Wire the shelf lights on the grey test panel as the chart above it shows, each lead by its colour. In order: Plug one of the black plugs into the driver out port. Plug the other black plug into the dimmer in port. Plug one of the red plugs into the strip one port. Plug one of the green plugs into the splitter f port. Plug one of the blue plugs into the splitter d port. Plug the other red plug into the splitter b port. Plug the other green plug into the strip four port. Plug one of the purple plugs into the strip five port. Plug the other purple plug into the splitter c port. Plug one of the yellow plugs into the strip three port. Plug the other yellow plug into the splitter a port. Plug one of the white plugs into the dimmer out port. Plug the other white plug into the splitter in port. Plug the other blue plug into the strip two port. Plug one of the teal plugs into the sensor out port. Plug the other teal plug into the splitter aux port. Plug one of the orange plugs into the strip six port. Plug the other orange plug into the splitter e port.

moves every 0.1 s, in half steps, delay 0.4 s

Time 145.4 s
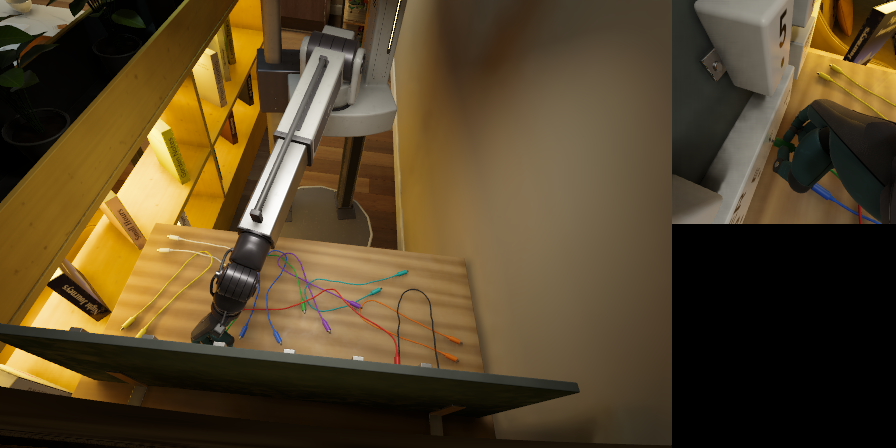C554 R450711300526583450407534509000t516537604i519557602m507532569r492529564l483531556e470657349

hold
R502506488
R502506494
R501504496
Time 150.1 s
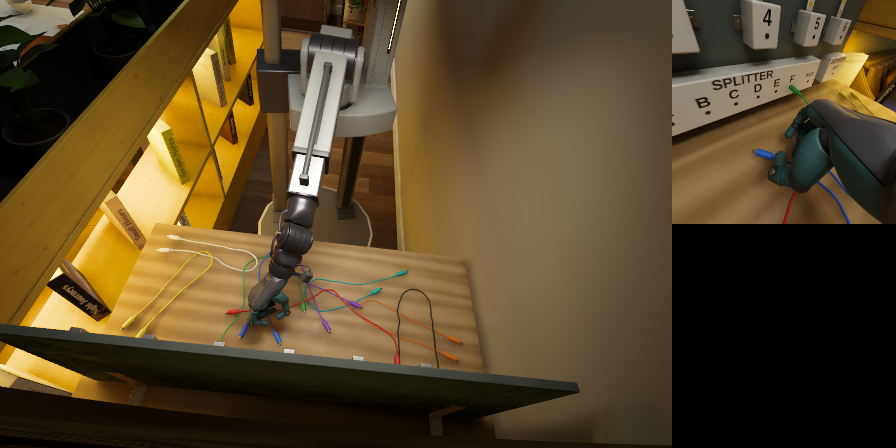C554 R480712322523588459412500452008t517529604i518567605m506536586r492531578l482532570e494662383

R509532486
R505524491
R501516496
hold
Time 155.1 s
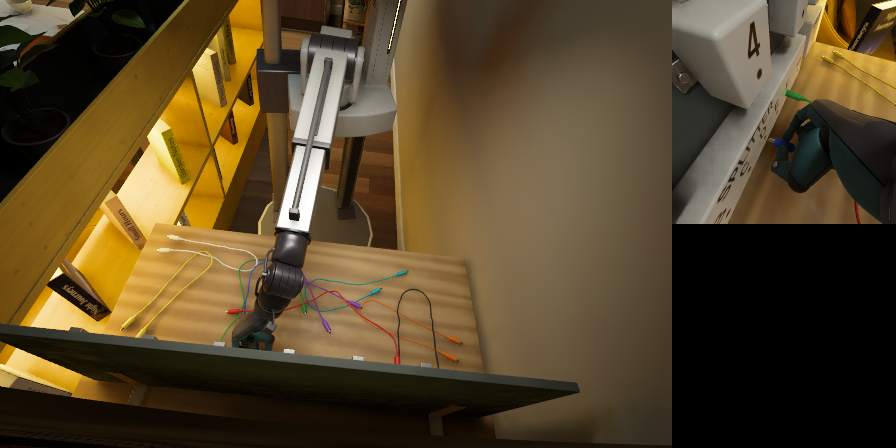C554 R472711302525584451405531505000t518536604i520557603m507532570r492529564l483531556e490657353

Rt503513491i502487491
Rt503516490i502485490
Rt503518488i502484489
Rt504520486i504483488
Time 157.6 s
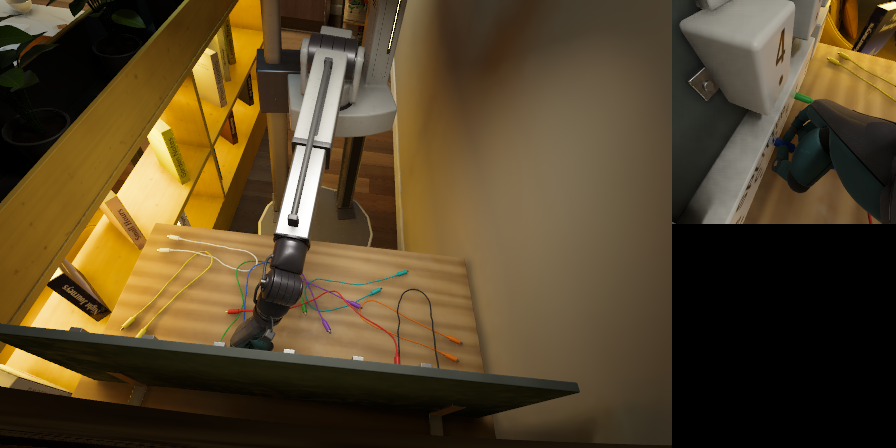C554 R472711298525583451405531505000t518537605i519557603m507532570r493529564l483531556e490658349

Rr499500500
Rt501499500i500499500r500500499
Rt501498499i500501500r500500499
Rt500494501i499504501m500500501r500500501l500500501
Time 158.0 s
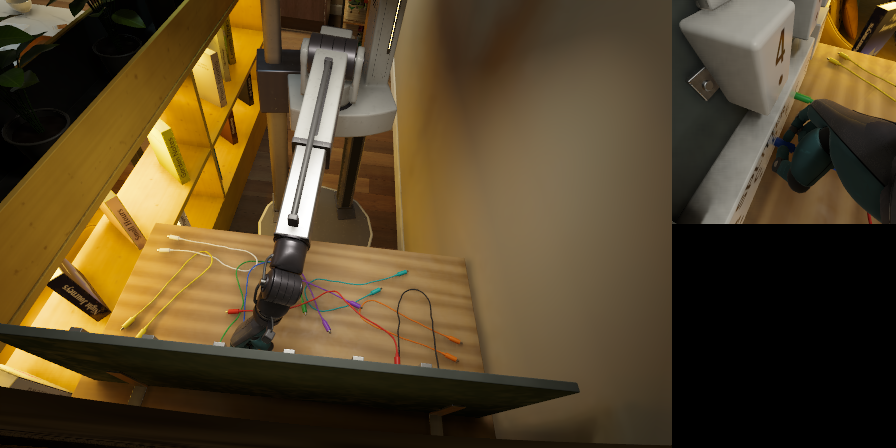C554 R472711298525583451405531505000t517537605i519558603m507532570r493529564l483531556e490658349

Rt499491499i498509502m500500503r499501507l500500502
Rt499493500i498510503m500502511r499501506l500500508
Rt500497499i499505501m500501508l500500508
Rt500501500m499503509r500502507l499501510
Ri500498500m499503508r500501507
R499496502m500501503r500501504
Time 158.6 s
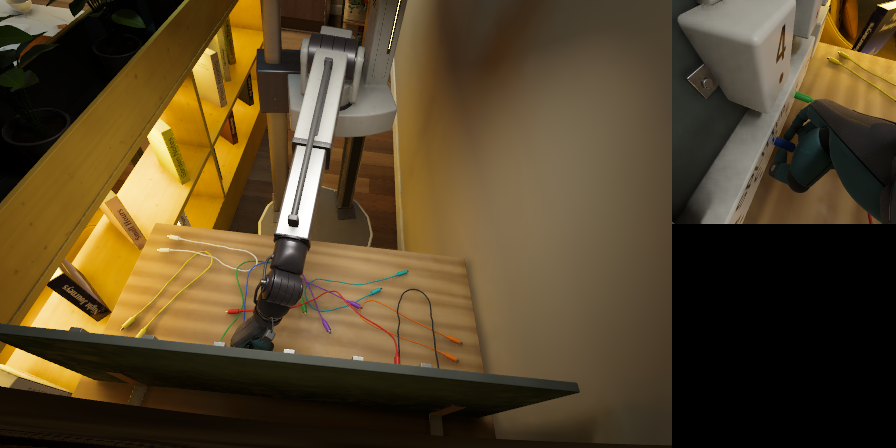C554 R472711298525584451405531505002t518531605i518563604m507532571r492529566l483531557e490658349

R496486507i500499500m500501503r500501502l500501502
R489474520501508503500m500501503l500501502
R485462533501520504500
R484460541502534507500
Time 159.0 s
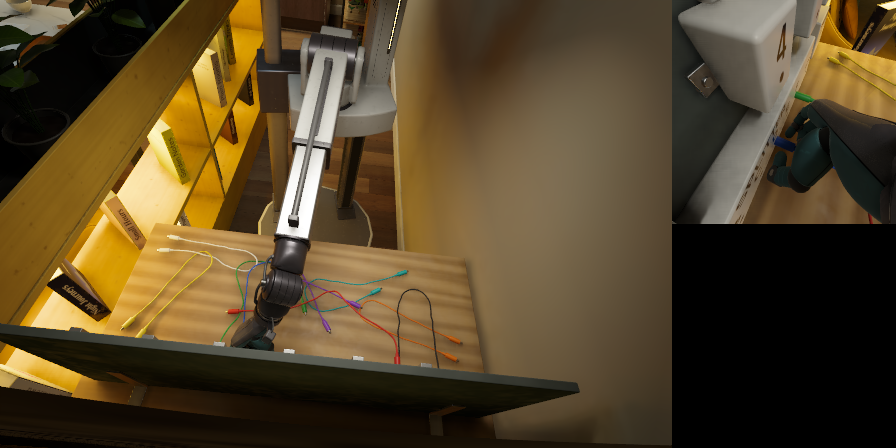C554 R473711298525584451405531505008t517528604i517568605m506535582r492531576l482531567e490658349

R485466545505548510500
R485474545508558513500
R484480547511562512500
R484486547511562512500
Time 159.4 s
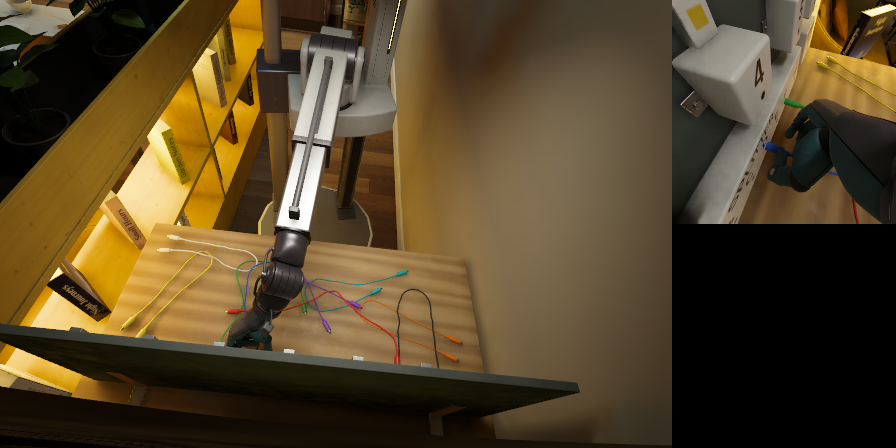C554 R470706302520584450405529512007t517529604i518567605m506536586r492532578l481532570e491653352

R482492547513564511500
R485500545514564509500
R485508545515564507500
R487518544515562505500
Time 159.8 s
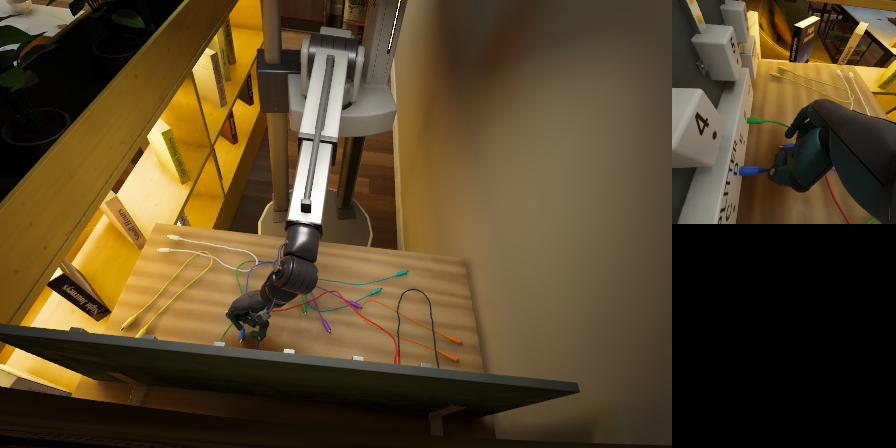C554 R466700313493587451416521550008t517529604i518567605m506536587r492532578l481532570e497649351

R488528542514558503500
R486538535512548502500
R483544524510536501500
R485540512506522500500
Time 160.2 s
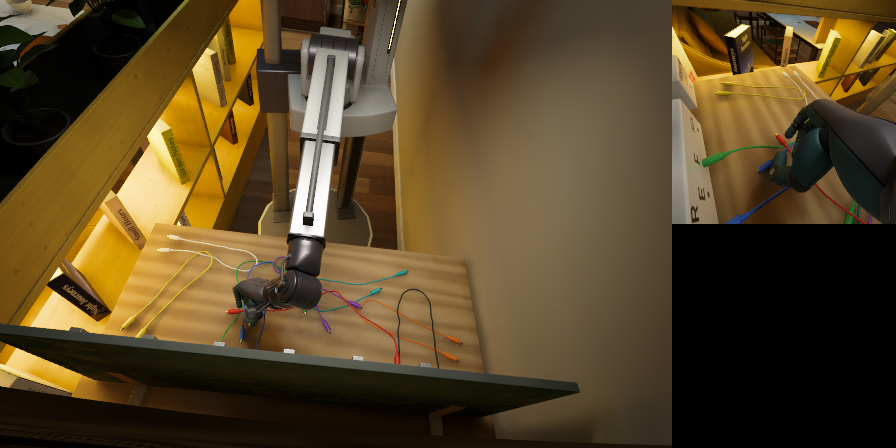C554 R462699324467589469447510584008t517529604i518567605m506536587r492532578l481532570e497650342

R488532504
R494518500503502499500
R498506499
hold
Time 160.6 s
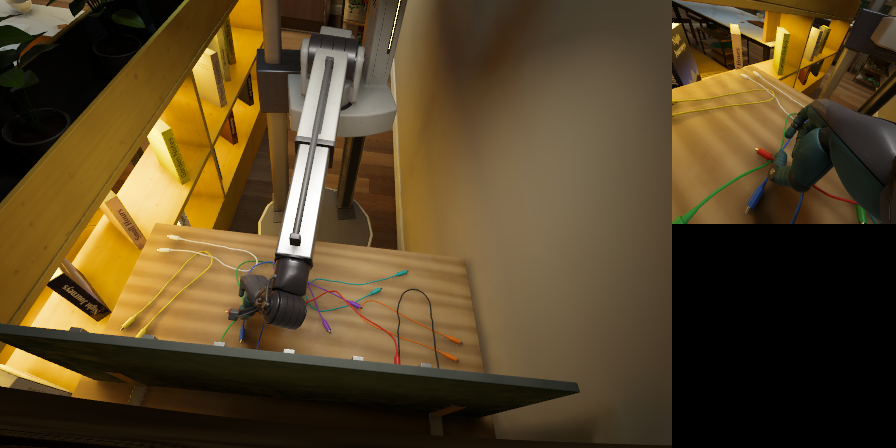C554 R459706333458590490480501598008t517529604i518567605m506536587r492532578l481532570e491658335

hold
hold
R492516499500498500500
R485532499500496500500
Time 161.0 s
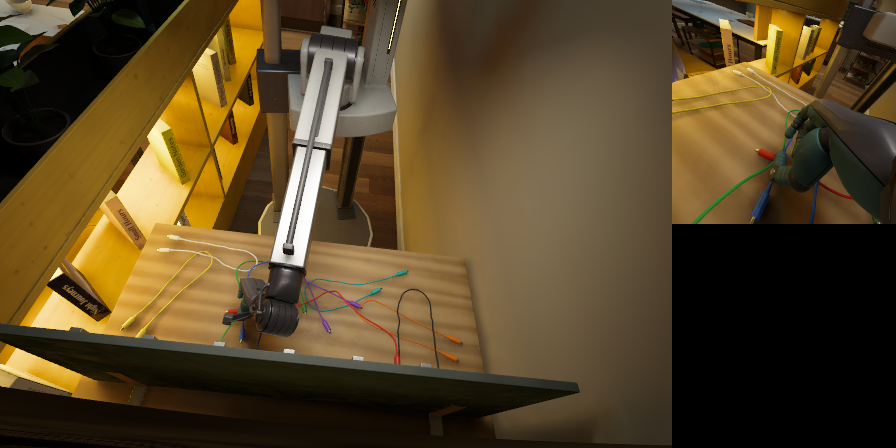C554 R457711334458591494484500599008t517529604i518567605m506536587r492532578l481532570e489662334

R482540498
R482542498500498500500
R482538496
R486532497
R492524497
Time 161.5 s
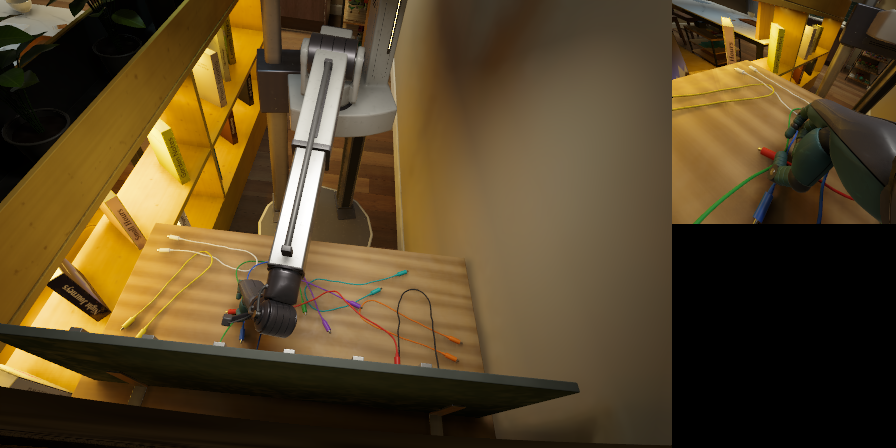C554 R456714334458591493483500598008t517529604i518567605m506536587r492532578l481532570e487665334

R498516499
R500510500
hold
hold
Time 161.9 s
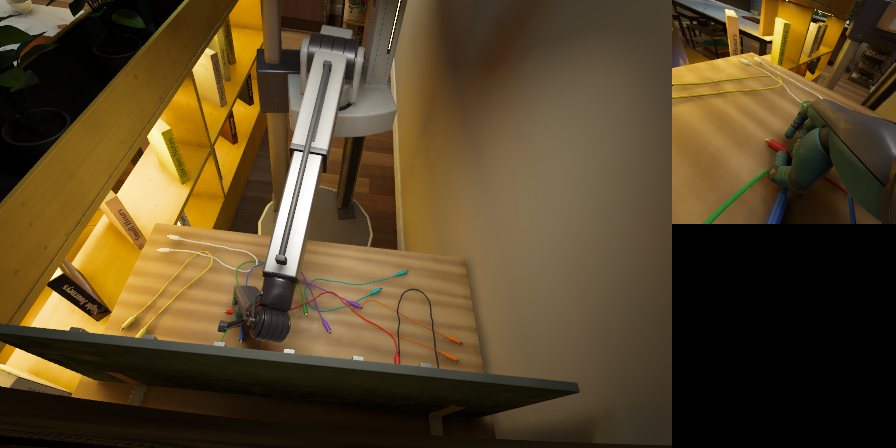C554 R452723333458591493482499598008t517529604i518567605m506536587r492532578l481532570e484673334

R500494500t499500500
R500484500
R500478500500500500500
R500476500
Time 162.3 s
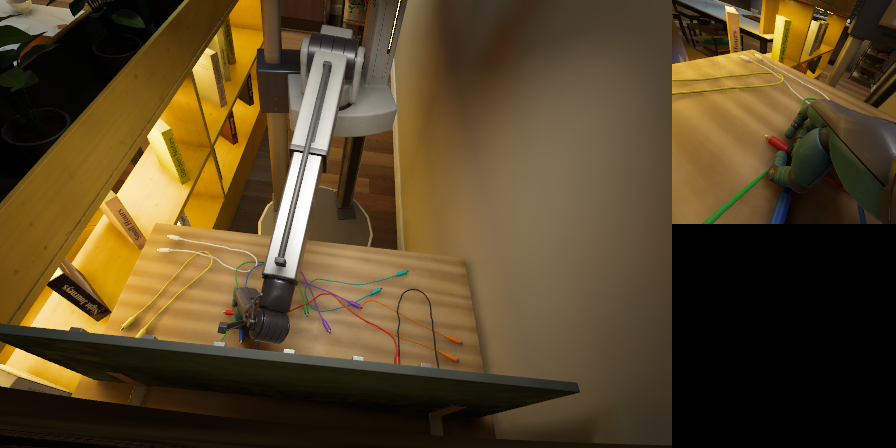C554 R452724333458591492482500598008t518528604i518567605m506536587r492532578l481532570e484674334

R499484497
hold
hold
hold
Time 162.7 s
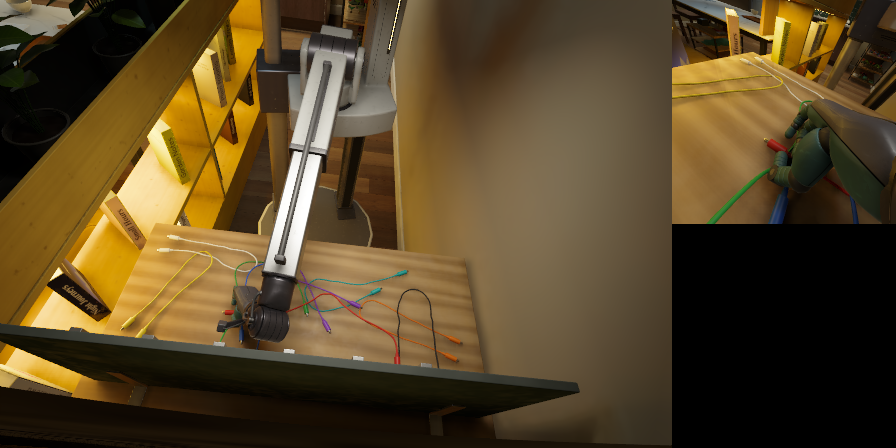C554 R452722333459591492482500598008t517528604i518567605m506536587r492532578l481532570e484671334

R497506501499500504500
R494510500499500508500
R490512499499500508500
R490514499
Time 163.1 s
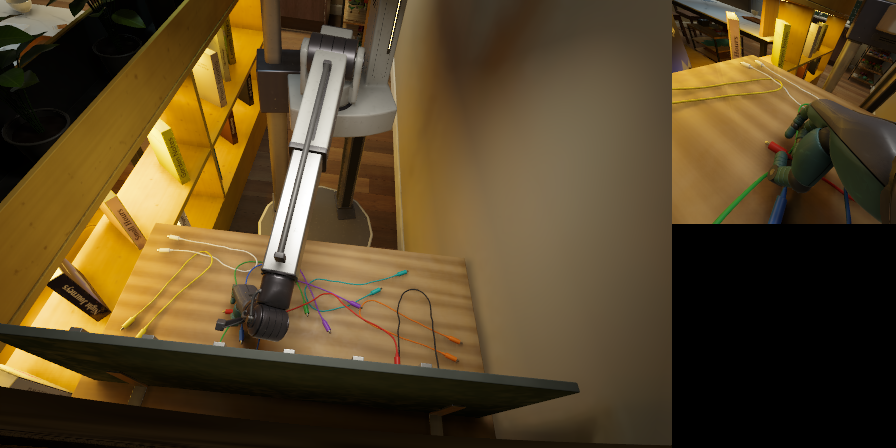C554 R451720333459591492482500598008t517528604i518567605m506536587r492532578l481532570e484670334

R492512499
R494510498
R498512499
R500514500
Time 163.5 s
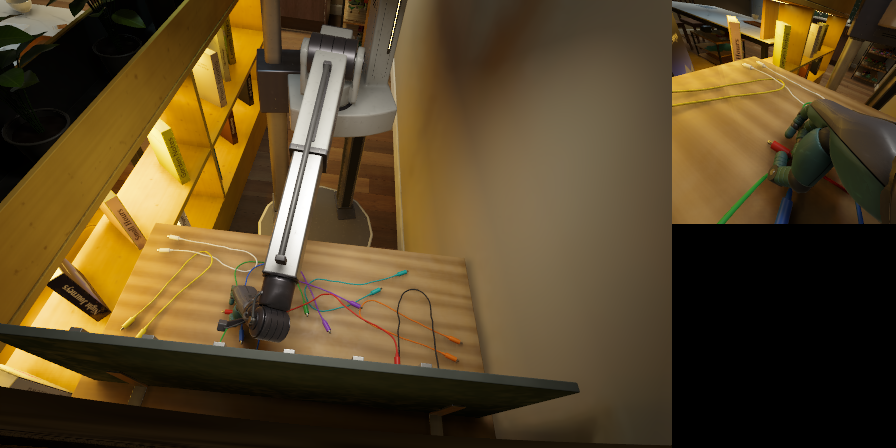C554 R450722333454589492482500598008t517528604i518567605m506536587r492532578l481532570e484672334

R500510500t500501500
hold
hold
hold
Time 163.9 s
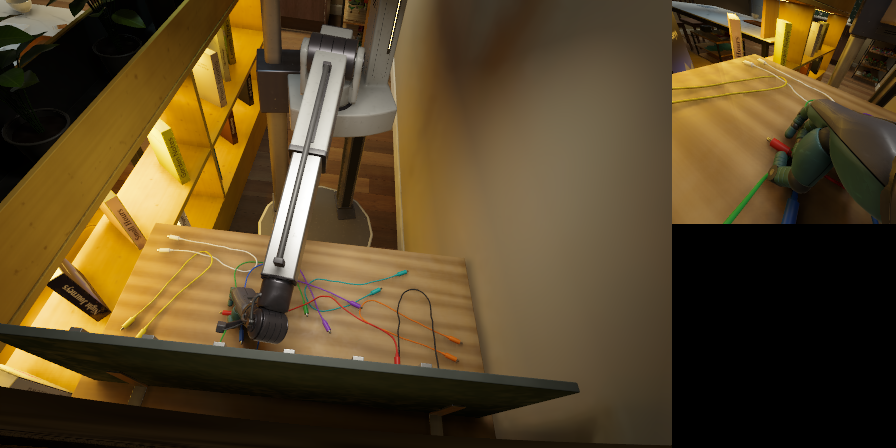C554 R449724333454589492482500598008t517528604i518567605m506536587r492532578l481532570e483675334

hold
hold
hold
R498496499i500500501
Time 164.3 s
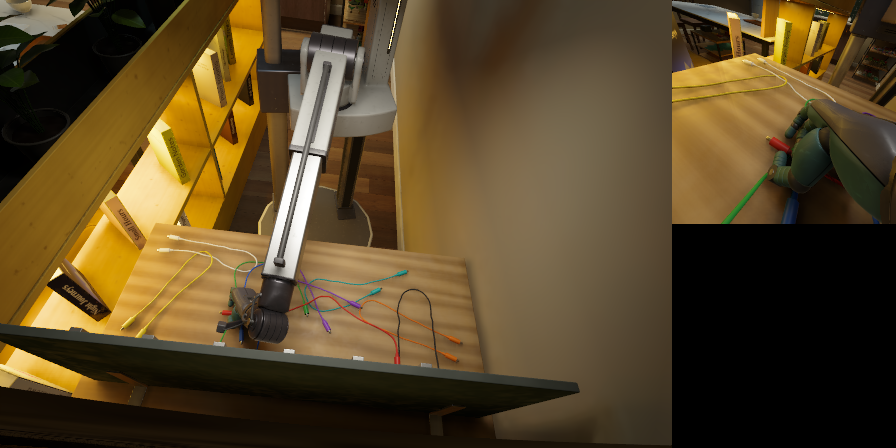C554 R449724333454588491482500598008t518528604i518567605m506536587r492532578l481532570e484675334

R498486499
R501478498
R501476498
R500484500i500500499
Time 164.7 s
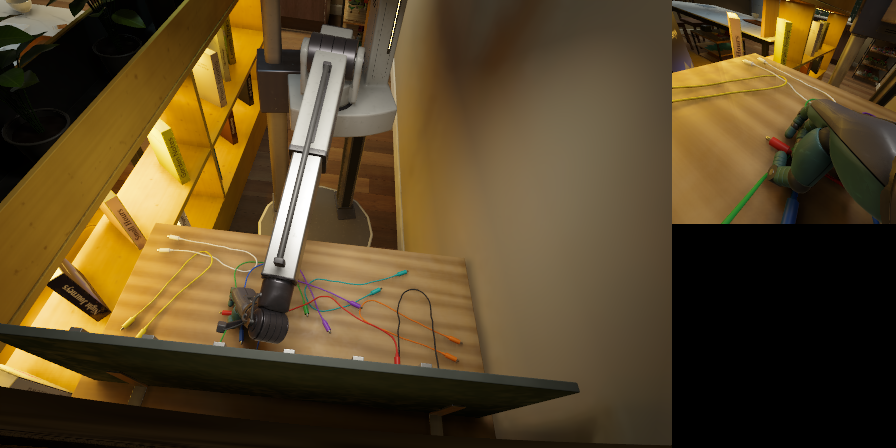C554 R449724333454589491482500598008t518528604i518567605m506536587r492532578l481532570e484675334

hold
hold
hold
Rt500499500
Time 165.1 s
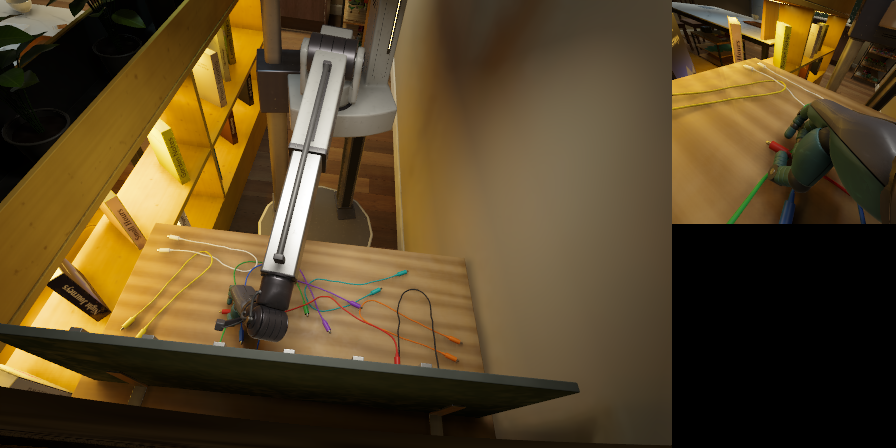C554 R449720333454589492482500598007t517529604i518567606m506536587r492532578l481532570e484671334

R498502499501502498500
R496508499501504496500
R494512498500502494500
R494512498500502494500
R494512500501502496500
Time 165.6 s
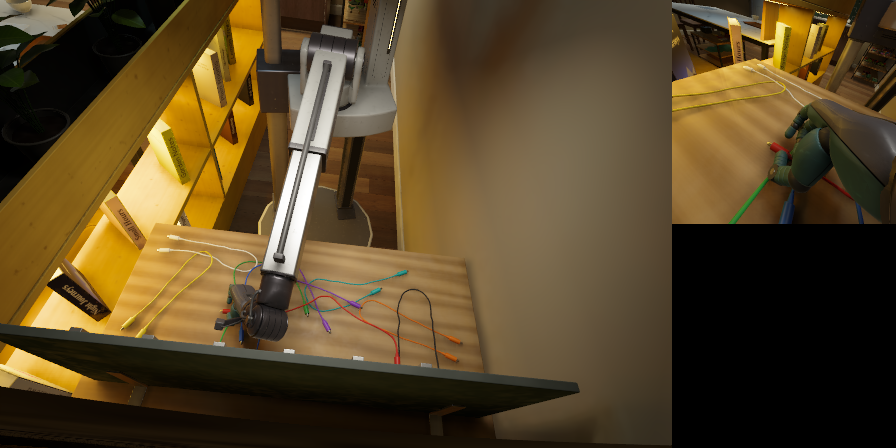C554 R449720333454589492482500598007t517529604i518567605m506536587r492532578l481532570e484671334

R494512498
R496512499t500501500
R498514499
R498512499
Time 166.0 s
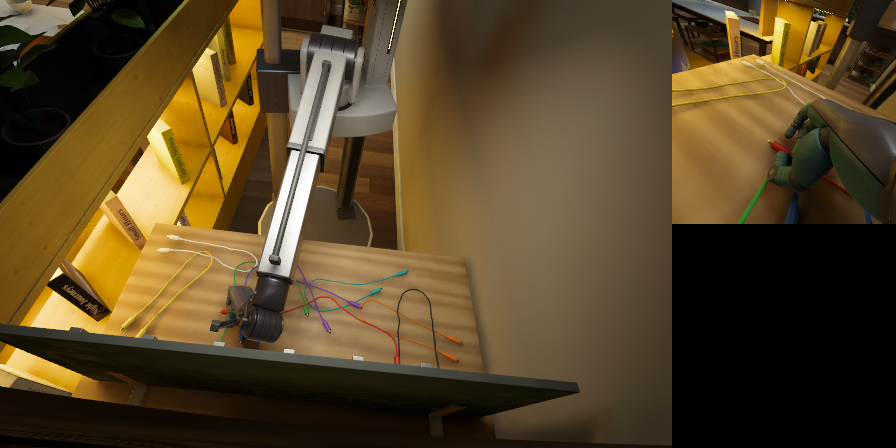C554 R448722333458590493484500599008t517528604i518567605m506536587r492532578l481532570e481672333

hold
hold
Ri500500501
hold
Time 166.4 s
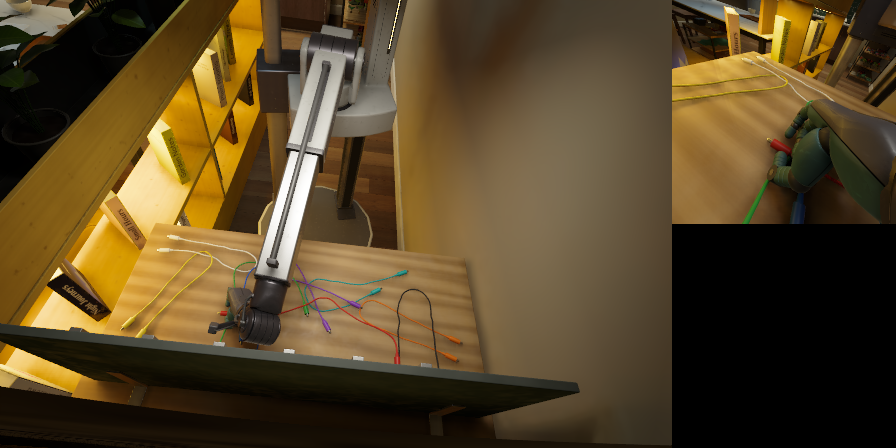C554 R447724332458591493484500599008t518528604i518567605m506536587r492532578l481532570e480674333

Rt500504500i500497500
Rt499505500i500495500
hold
Rt499500500i501495500
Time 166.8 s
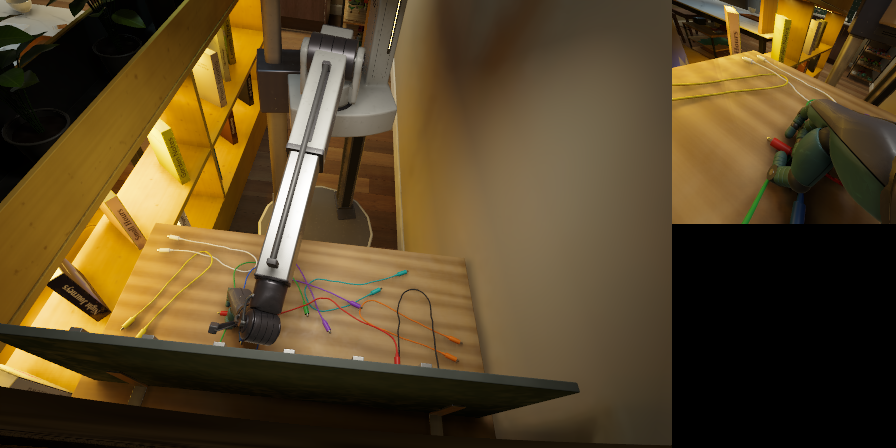C554 R447724332458590493484500599008t518528604i518567605m506536587r492532578l481532570e480674333

Ri501495499
Ri501495499
Ri501495499
Ri501495499
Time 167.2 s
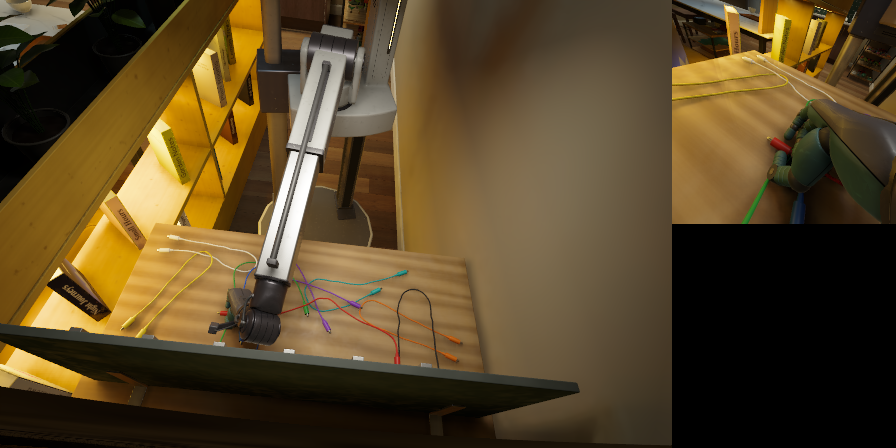C554 R447724332458590493484501599006t518529605i518563605m506536587r492532578l481532570e480674333

Ri501495499
Ri500495498
Rt500501499i500499499
Rt500508497i501494496m500499498r500499498l501500499
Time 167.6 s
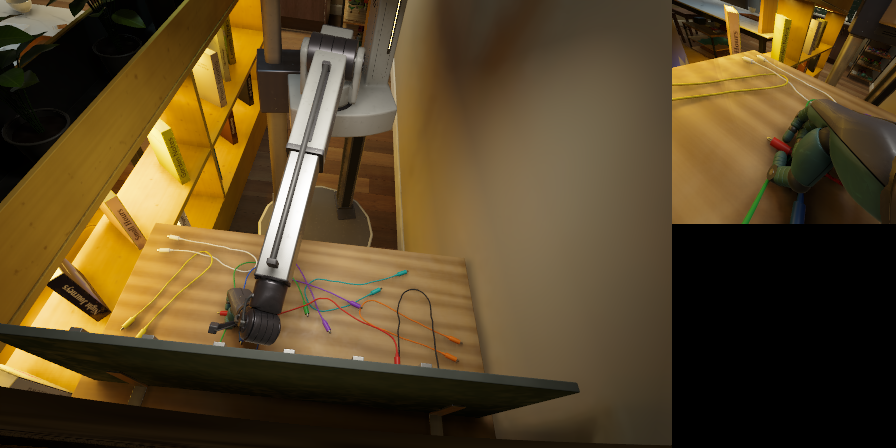C554 R447724332458591493484501599003t518528604i519557604m506536587r492532578l481532570e480674333

Rt501515494i503489492m500498496r500499496l502499496
Rt501518492i503486489m500498496
R499500502t500517491m500498496r500499496l502499496
R499492502t500517490i504485488m500498496r500499496l502499496
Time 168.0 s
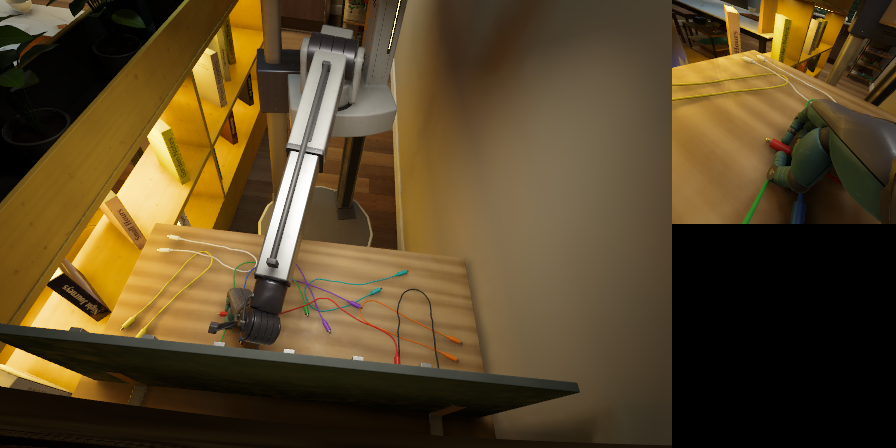C554 R447724332458591493484501599001t518528604i520553603m506536587r492532578l481532570e480674333

R502476501500498500500i504484487m500498496r500499496
R504456499500494500500m500499496r500499496l501499496
R514440496498488499500t501516489i504482486m500499496r500499496l501499496
R524434491496480499500m500499496r500499496
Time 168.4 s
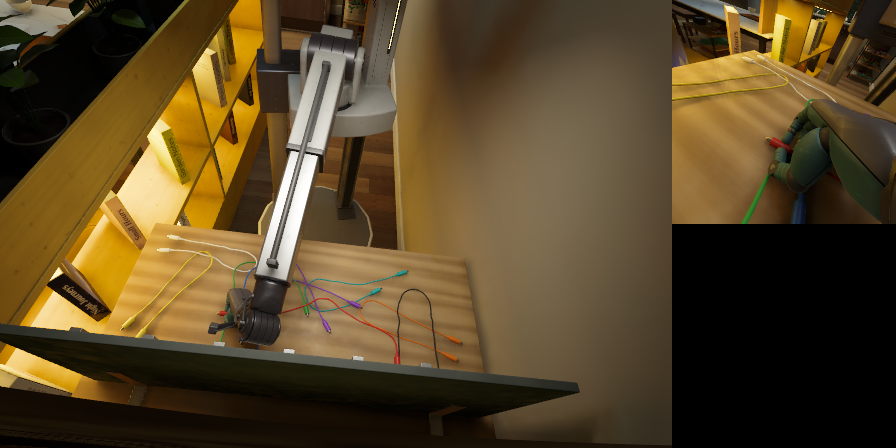C554 R447724332458591493484500599000t519533605i520553603m506534583r492531574l483531566e480674333

R534434488496472499500m500499496r500499496l500500498
R539442486494466498500i504482485m500499496r500499496
R542450481492462497500
R548456478492460497500m500500497r500500496l500501499
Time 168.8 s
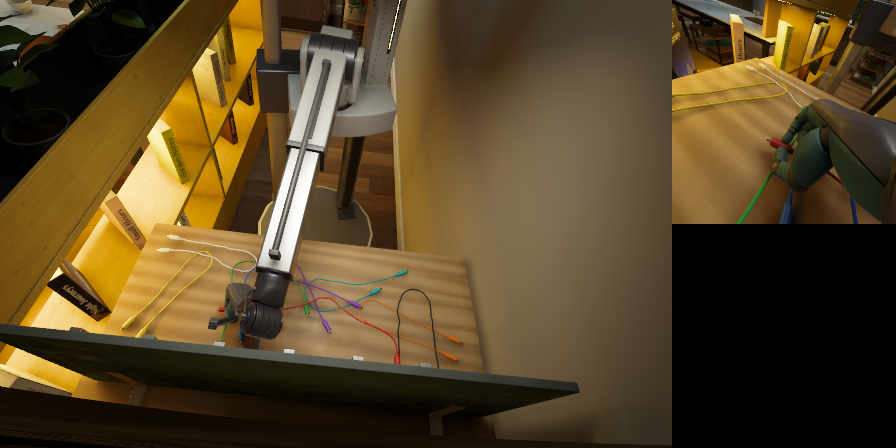C554 R449716332459591490479501598000t518535606i519554604m507533578r492529570l484530561e482666335

R551464475493458496500
R552474471493456496500
R553482469492456493500m500501498r499501498l501501500
R555492470492454491500
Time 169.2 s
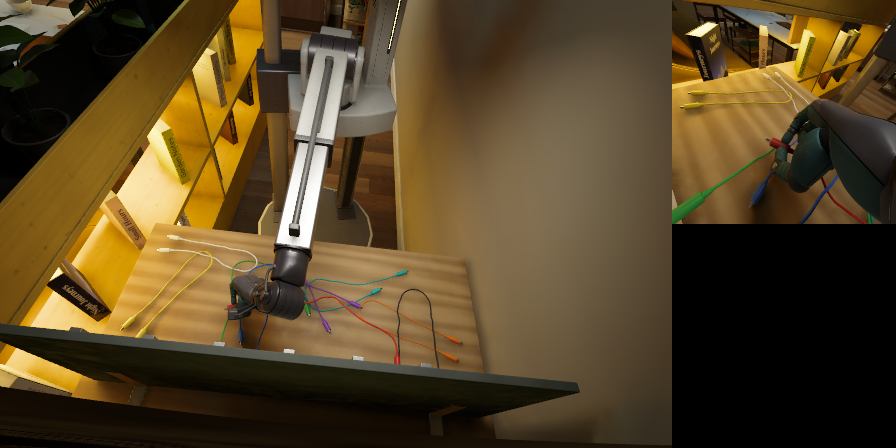C554 R457703328465591477456506590000t518535606i520554604m507531574r492528567l483530559e493653341

R554502472494452492500
R556510472494452492500
R555522474495454490500
R554536478495456490500
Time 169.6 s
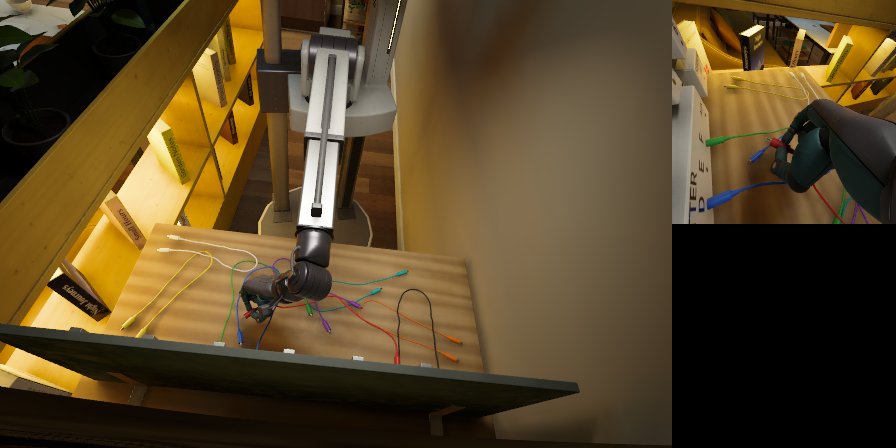C554 R469696322478590462430512570000t518535606i520554604m507532571r492529565l483531557e503646348

R551546479497458491500
R545550479497460491500
R536546474499468491500
R524536468500478494500
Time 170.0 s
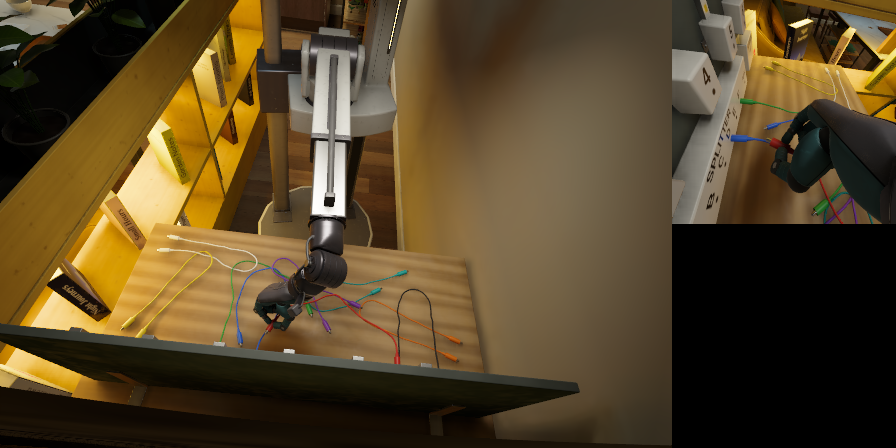C554 R481697316496589455412519544000t518535606i520554604m507532570r492529564l483531557e509647354

R512524470499486496500
R503510478
R500502487
hold
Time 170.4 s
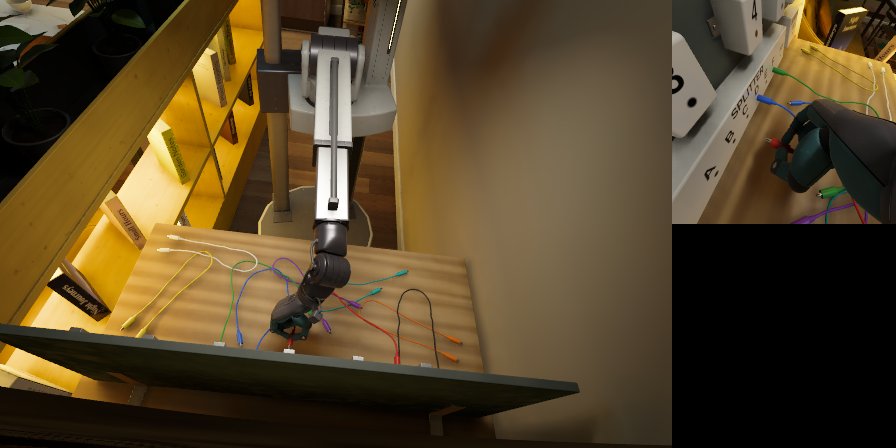C554 R493708310518588456404526513000t518535606i520554604m507532570r492529564l483531557e511654357

hold
R498500499
hold
R498500493500498500500t502520484i505479481
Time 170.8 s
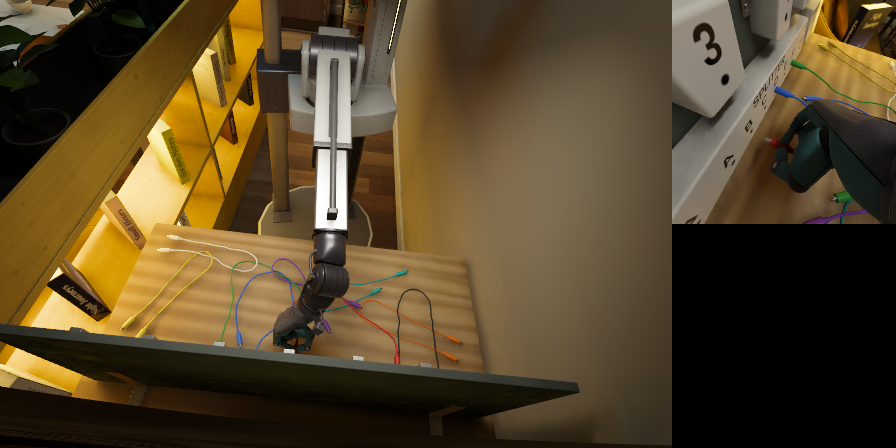C554 R495711306522587457404528507000t518535606i520554604m507532570r492529564l483531557e511656353

R494500485502496501500t503521483i506478480
R494500481502496501500
R496500480503496499500
R498500480
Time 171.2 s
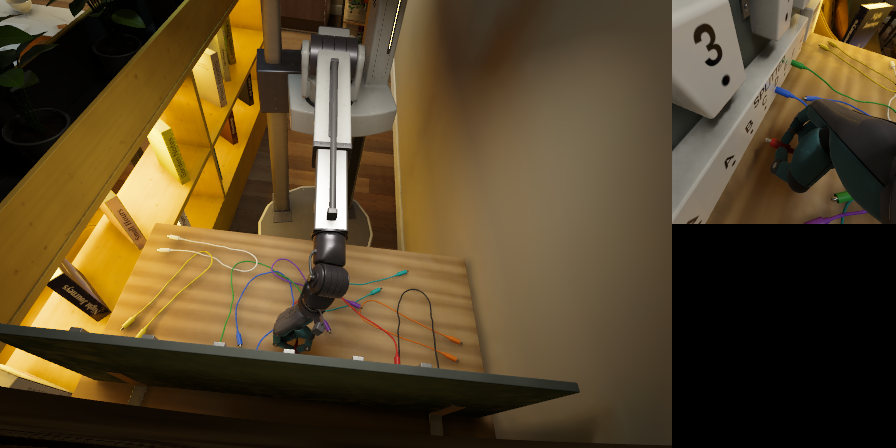C554 R495711305522587457404528507000t518535606i520554604m507532570r492529564l483531557e511656353

R498500482
R498500487
R499500491
hold
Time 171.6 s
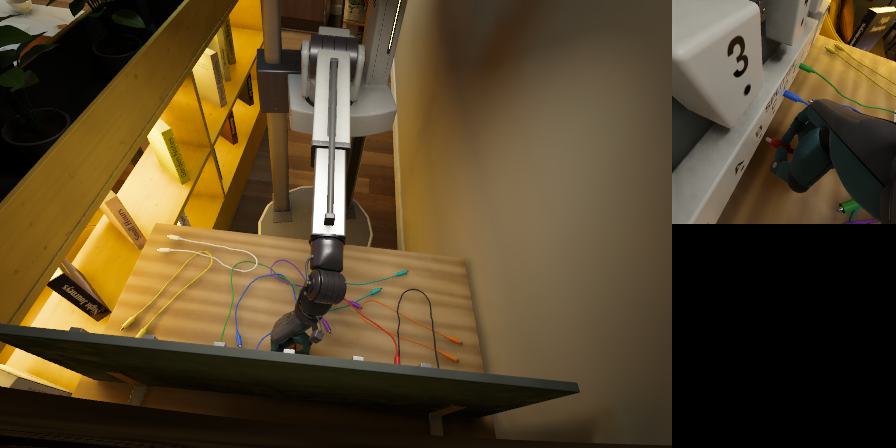C554 R494711301524588459404528504000t518535606i519554604m507532570r492529564l483531557e509656349

hold
hold
hold
R497502497500500500500
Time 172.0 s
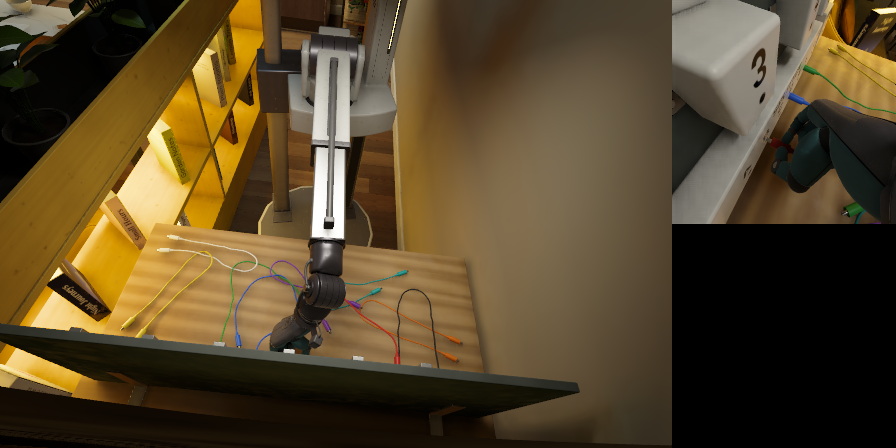C554 R494711299524588459404528504000t518535606i519554604m507532570r492529564l483531557e509656347

R498502493t503525478i507475474
R498502489t503526477i507475473
R498504487
R499504485
R498504482
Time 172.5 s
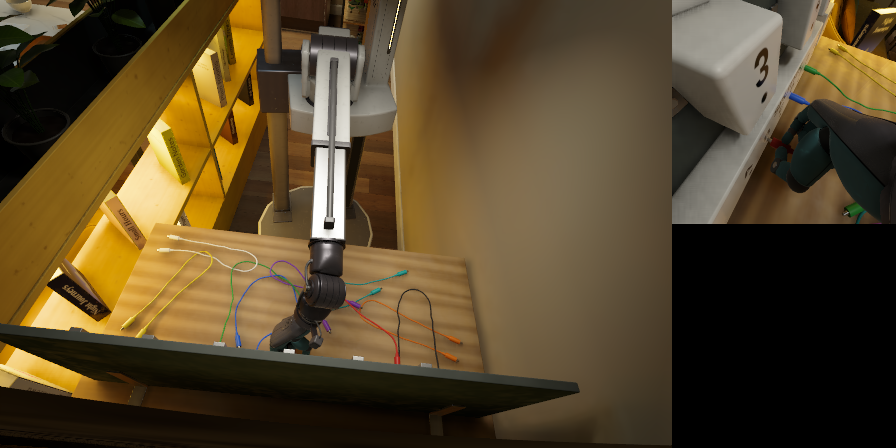C554 R494711299524588459404528504000t518535606i519554604m507532570r492529564l483531557e509656347

R498504480
R498504482
R498506480
hold
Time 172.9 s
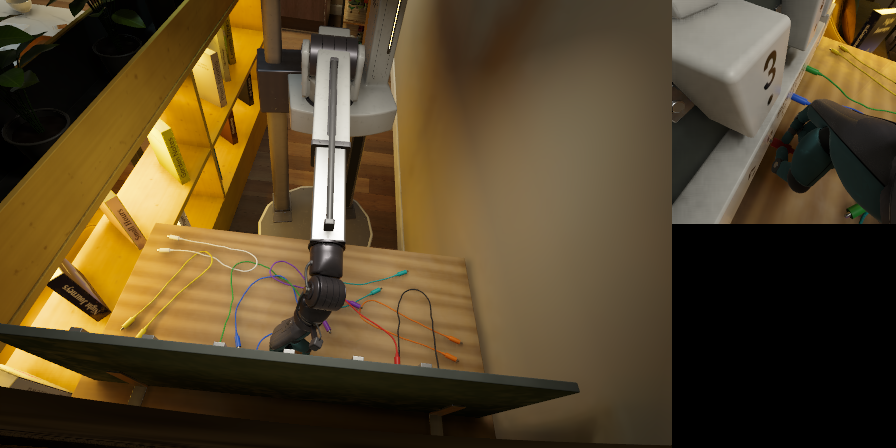C554 R494711298524588458404528504000t517536606i519555605m507532570r492529564l483531557e509656345

hold
R498506489
R497506495
R499506497
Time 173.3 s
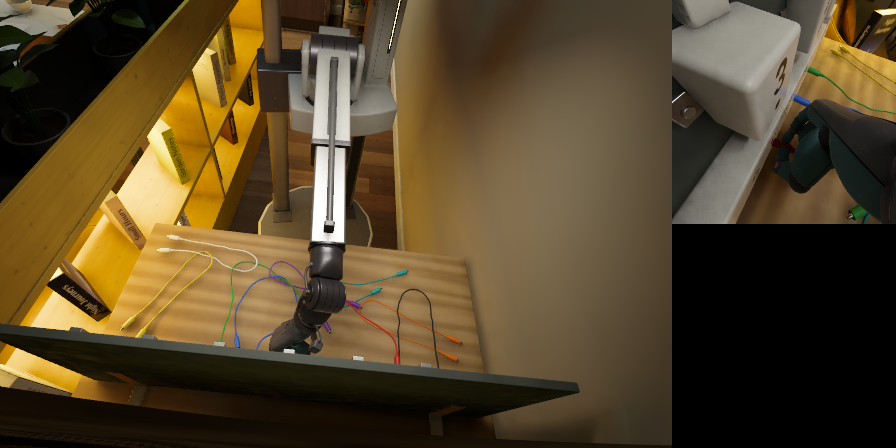C554 R494711297524588458404528504000t516536606i519555604m507532570r492529564l483531557e509656344

R498506499
R498506499
hold
hold
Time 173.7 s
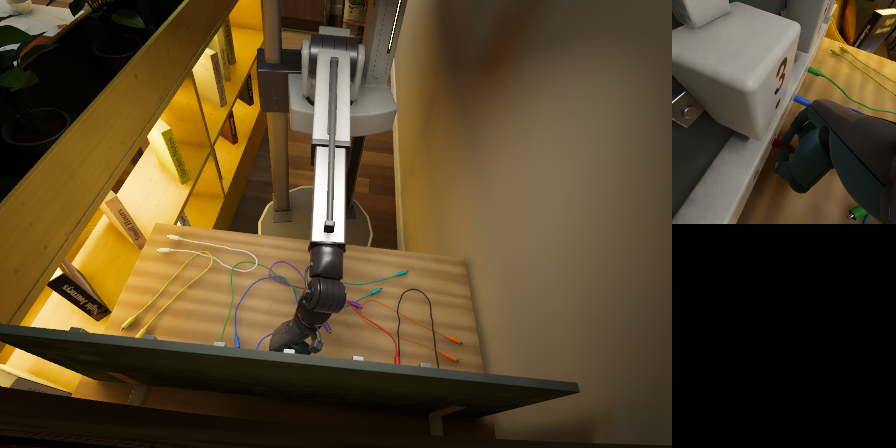C554 R494711297524588458404528504000t516537605i519556604m507532570r492529564l483531557e509656344

Rt502515490i503484488r500500499l501500500
Rt499500500i500500501r501500500l501500500
Rt500499500i500501500r499500500l500500501
Rr499500500l500500501
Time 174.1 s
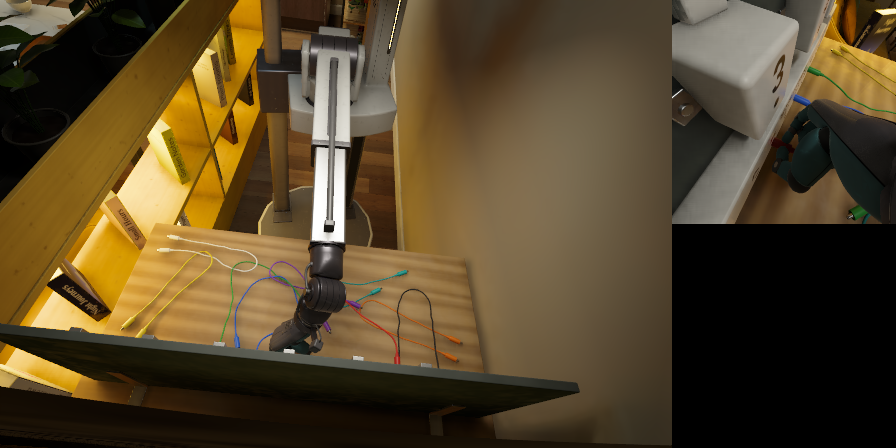C554 R494711297524588458404528504000t517536606i519555604m507532570r492529564l483531557e509656345

Rt501499499i500501500r499500500l500500501
Rt500499499l501500500
Rt500495500i499505501m500500501
Rt500492499i498511501m500501508r500501506l500501504
R498502499t500489499i497512501m500501511r500501507l500501506
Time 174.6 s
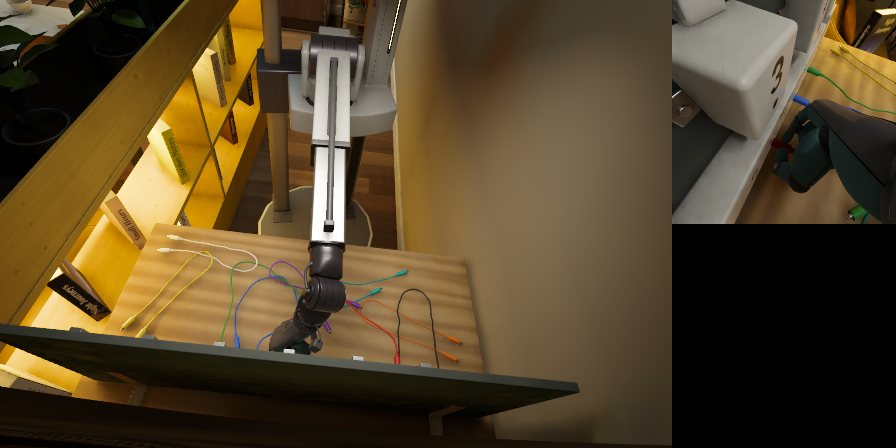C554 R494711297524588458404528504000t517535606i519557604m507532570r492529565l482531557e509656345

Rt501495499i499506500m500502511r500501505l500501510
Rt501501499i500501500r500501507l500501507
Rm499503506
Rt500503500m500501503r499501504
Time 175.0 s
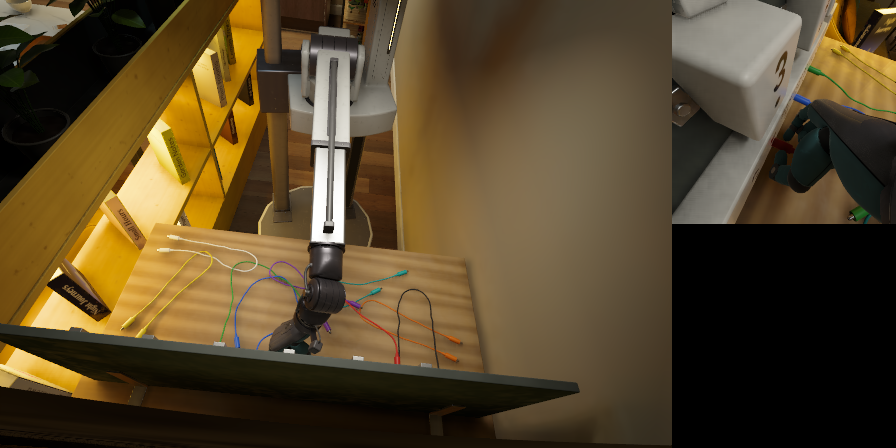C554 R494711297524588459404528504002t517530605i519562605m507533572r492529566l483531557e509656345

Ri500499500m500501503r499501503l500500504
R497496501m500501502l500500504
R496486507r500500501
R484474516501500503500
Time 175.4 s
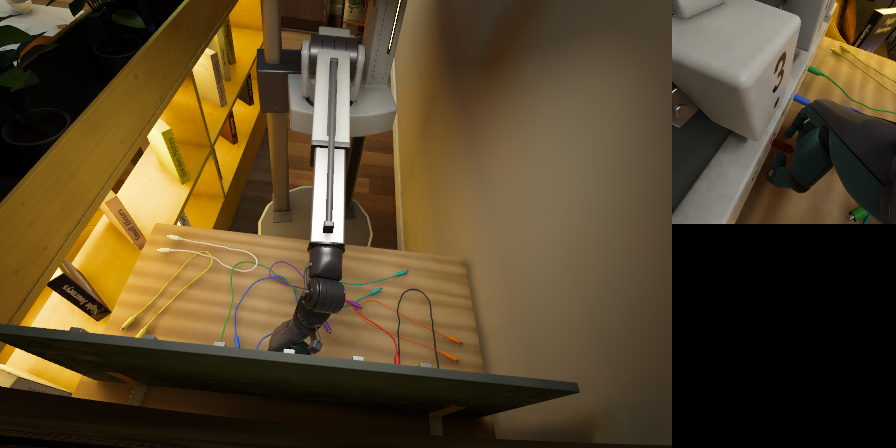C554 R494711297524588459404528504009t518527604i518568606m506535584r492531576l482532567e509656345

R469462530503500505500
R446460541503500509500
R421468553506500515500
R407480562509500518500
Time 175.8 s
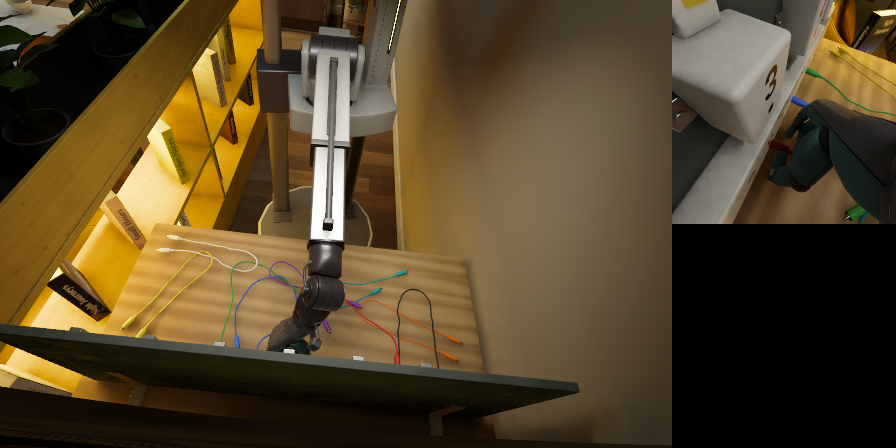C554 R493709298523588459404528504008t518528604i518567606m506536586r491531579l482532570e508655345

R403488562509502518500
R404496560509502518500
R406500559511502518500
R418506548509502518500
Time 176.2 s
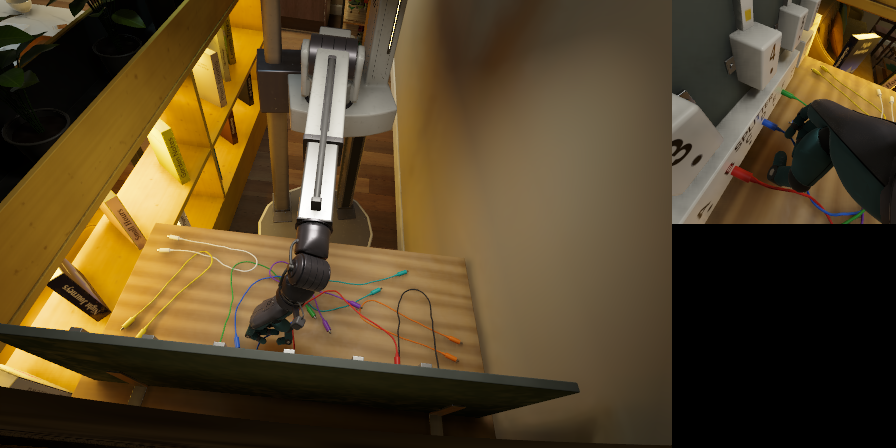C554 R479702309516591462402519505008t518528604i518567606m506536586r491531579l482532570e502649353

R438518534506502515500
R460524518503500509500
R482522504503500505500
R494516498
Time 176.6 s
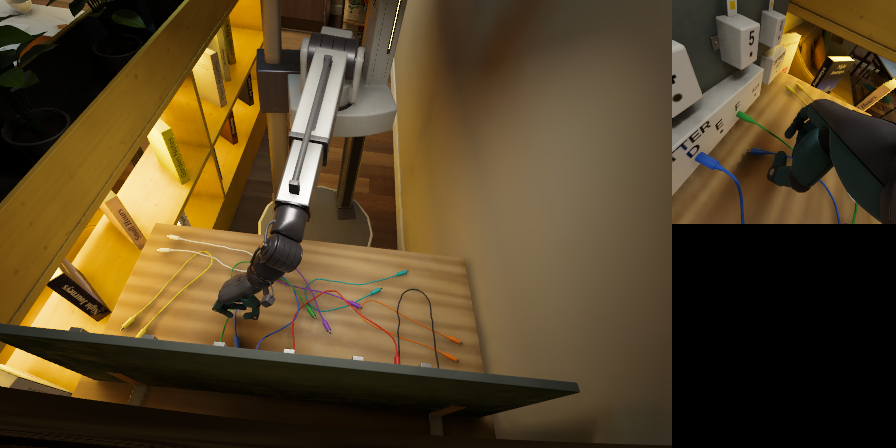C554 R458701322503595468400506507008t518528604i518567606m506536587r491531579l482532570e489649363

hold
R501502498
hold
hold
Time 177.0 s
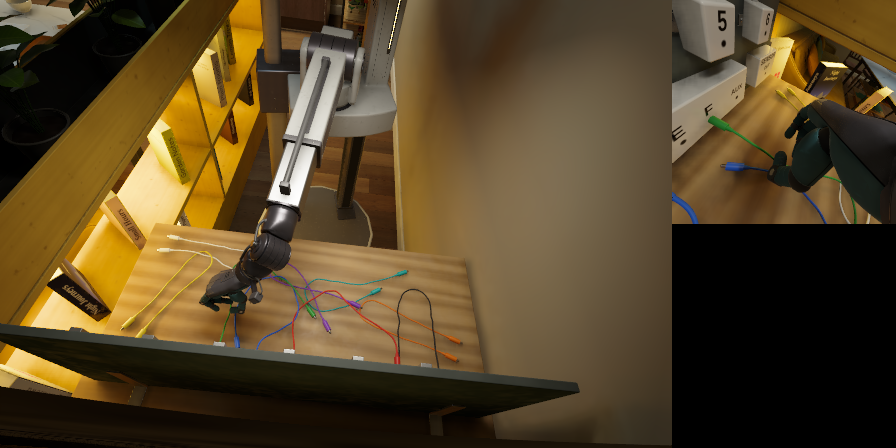C554 R450705326498596470400500507008t518528604i518567606m506536587r491531579l482532570e484653367

hold
R501522492
R499546485
R500558481
R500562481
R501550485
